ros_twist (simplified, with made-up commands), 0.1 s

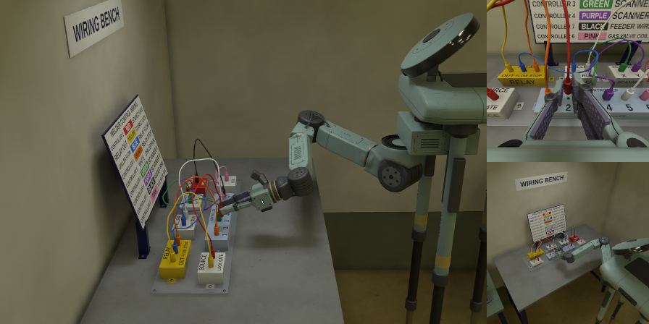R 783 146 111, 94 1 -35, 0 -100 -1, 14. Base. Camera 634 1673 877, 6 -93 -37, -100 -5 -3

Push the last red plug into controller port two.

twist: {linear: {x: 0.028, y: 0.006, z: -0.088}, angular: {x: 0.00, y: 0.00, z: 0.00}}
gripper: {position: 0.000}
cmd_vel: {linear: {x: 0.000, y: 0.000}, angular: {z: 0.00}}
